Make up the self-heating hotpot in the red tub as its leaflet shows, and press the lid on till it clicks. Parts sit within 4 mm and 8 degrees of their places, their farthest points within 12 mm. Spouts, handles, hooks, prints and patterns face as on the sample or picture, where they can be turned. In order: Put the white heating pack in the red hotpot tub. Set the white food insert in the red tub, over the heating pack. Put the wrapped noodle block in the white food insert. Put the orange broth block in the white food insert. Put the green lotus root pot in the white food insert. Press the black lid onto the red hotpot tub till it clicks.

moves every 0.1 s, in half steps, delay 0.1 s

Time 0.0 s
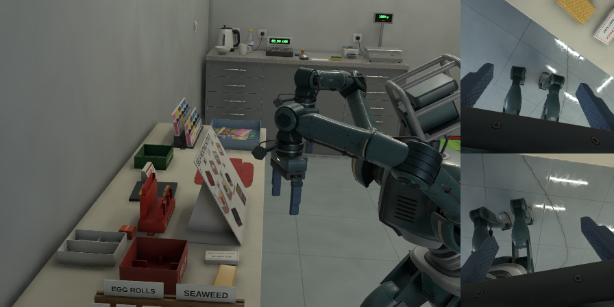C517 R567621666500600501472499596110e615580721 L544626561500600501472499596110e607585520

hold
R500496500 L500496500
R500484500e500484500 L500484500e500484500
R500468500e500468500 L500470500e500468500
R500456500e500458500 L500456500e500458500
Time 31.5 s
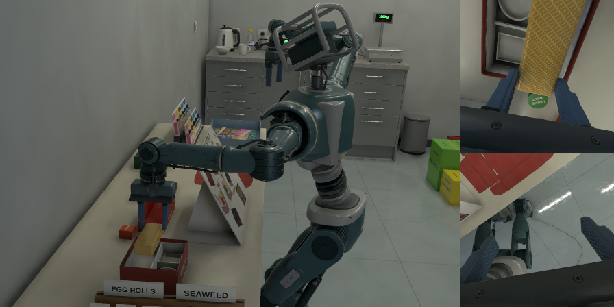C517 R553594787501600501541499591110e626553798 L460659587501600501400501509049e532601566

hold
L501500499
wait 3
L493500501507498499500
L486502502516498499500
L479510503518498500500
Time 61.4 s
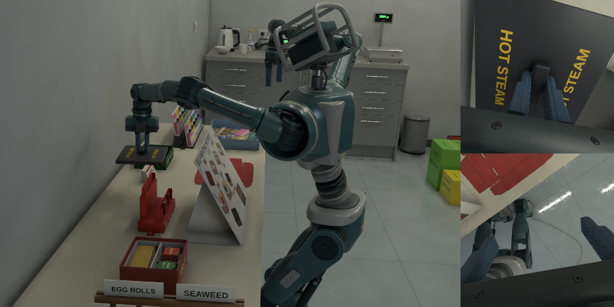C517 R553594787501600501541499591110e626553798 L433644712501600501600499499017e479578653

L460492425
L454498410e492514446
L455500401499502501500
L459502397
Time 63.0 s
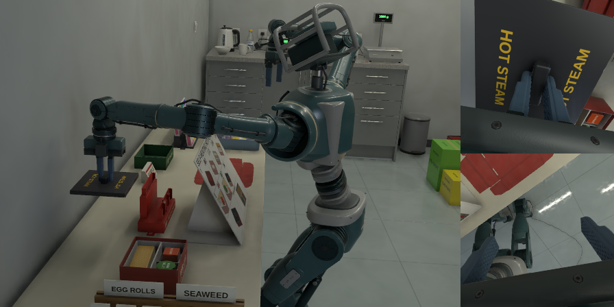C517 R553594787501600501541499591110e626553798 L420641626500600501600500495017e490586597

L543534410
L548544412500502500500
L550548415
L553546418
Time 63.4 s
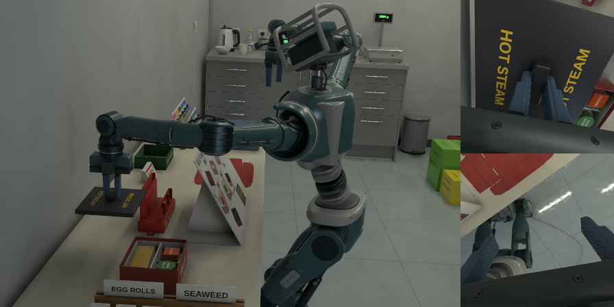C517 R553594787501600500541499591110e626553798 L431649603500600501600500494017e505596579

L549540429
L542532442499502499500
L531524459
L518514476
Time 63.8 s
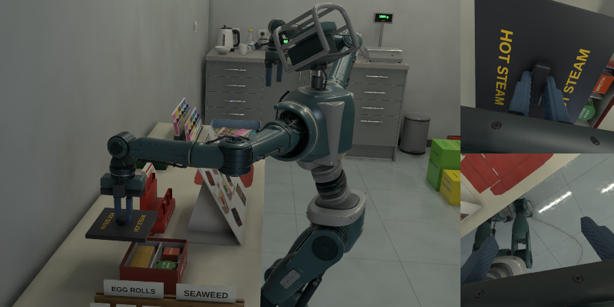C517 R553594787501600501541499591110e626553798 L441658589500600500600500493017e515603572

L509506489
L504502496
hold
hold
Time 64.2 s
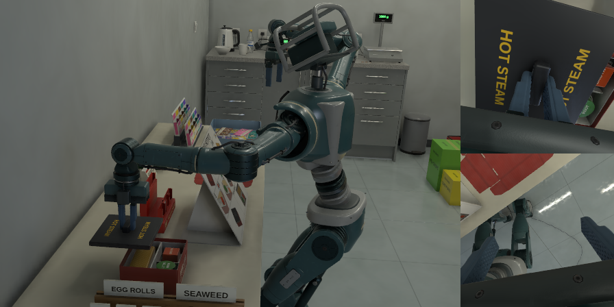C517 R553594787501600501541499591110e626553798 L443659586500600500600500493017e517604572

hold
L518500490
L538502477
L559506467503500500500
L572510460
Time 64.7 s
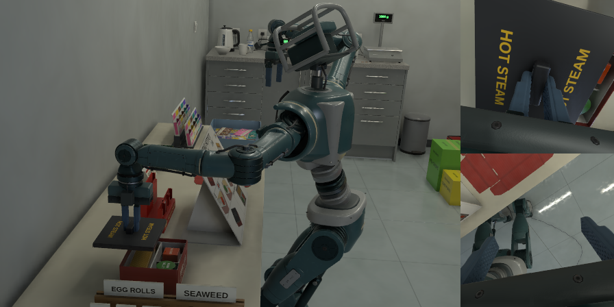C517 R553594787501600501541499591110e626553798 L447659584500600500600500493017e521607570

L569520463
L554526471
L534528481
L515528490
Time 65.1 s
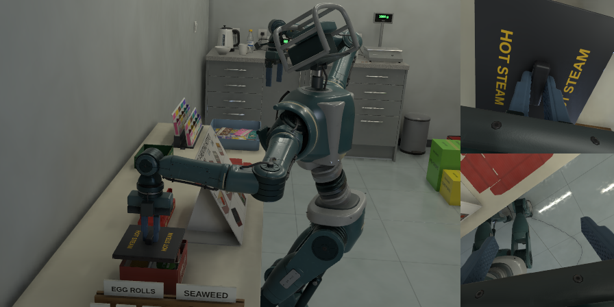C517 R553594787501600501541499591110e626553798 L462664576500600501600500493017e537616566

L503524497
L500518500e501508501
L501510501
hold
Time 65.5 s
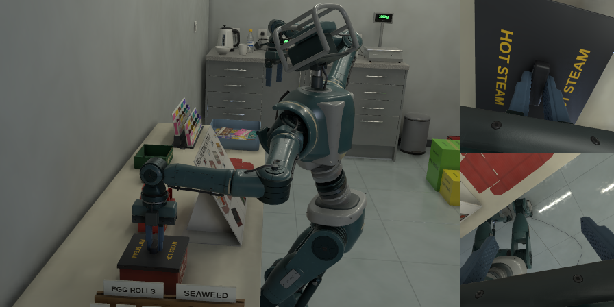C517 R553594787501600501541499591110e626553798 L462668575501600501600499493017e537616566

L500502500
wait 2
L500508500
L500512500
L500516500
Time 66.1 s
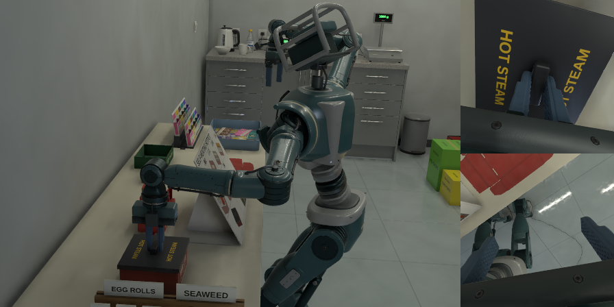C517 R553594787501600500541499591110e626553798 L463669575500600501600500493017e537617566

L500520500
L500524500
hold
L500526500
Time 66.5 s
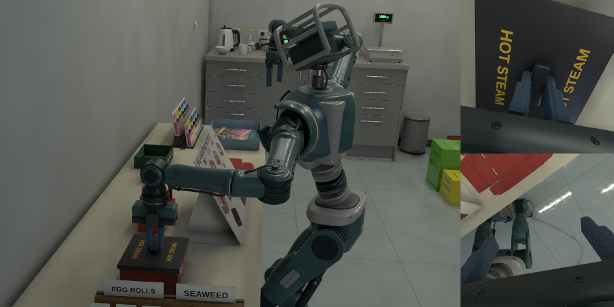C517 R553594787501600500541499591110e626553798 L462669575500600501600500493017e537616566

L500524500
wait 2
L500518500
L500514500
L500510500
L500504500
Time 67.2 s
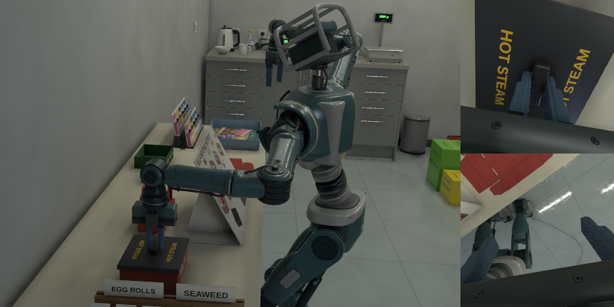C517 R553594787501600500541499591110e626553798 L462669575500600501600500493017e537616566

L500502500
L500498500
hold
L500496500
hold
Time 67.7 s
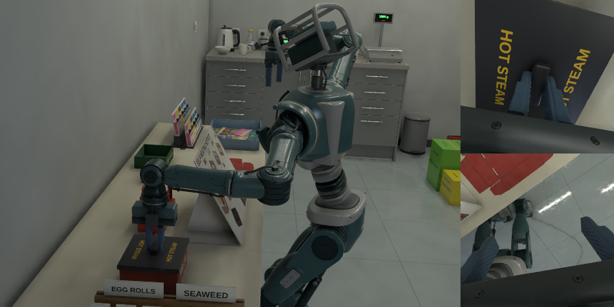C517 R553594787501600501541499591110e626553798 L462669575500600501600500493017e537616566

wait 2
L499500501
L499502501500498500521
L501502501
hold
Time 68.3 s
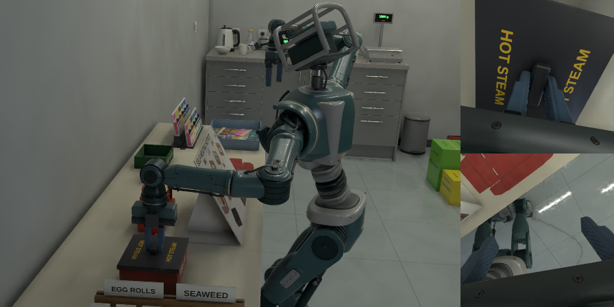C517 R553594787501600501541499591110e626553798 L462669575500600501600500494025e537616566

L501502499
hold
L500492500
L500480500
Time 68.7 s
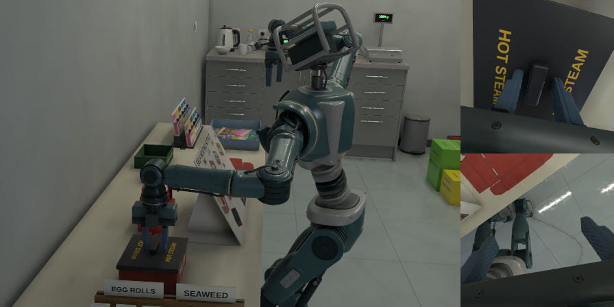C517 R553594787501600501541499591110e626553798 L462669575501600501600499494038e537616566

L500466500
L500458503e496502501
L503464516e496504501
L507472532e496502501
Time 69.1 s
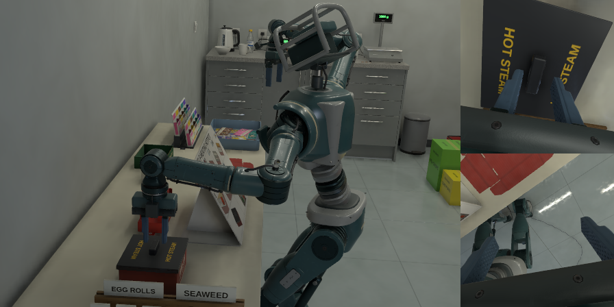C517 R553594787501600501541499591110e626553798 L463661576500600501600500494038e537616566

L510474545e500500500
L512470556e497496500
L517464570e489498502
L518456580e483488502
